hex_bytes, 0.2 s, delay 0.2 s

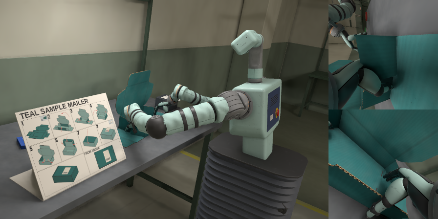R 67 617 1682, 0 100 0, -79 0 61, 81, tips 12 -11 103, 18 88 105, 3 89 105. L -102 646 1517, -50 78 38, -61 0 -79, 0, tips 16 -22 104, 17 -33 102, 4 -32 101. Base. Camera 1441, 4 32 95, 99 -14 0

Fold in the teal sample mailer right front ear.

81879C81D800800800000800800800800800800800800800800800800800800800FFF800800800800800800800800800800800800
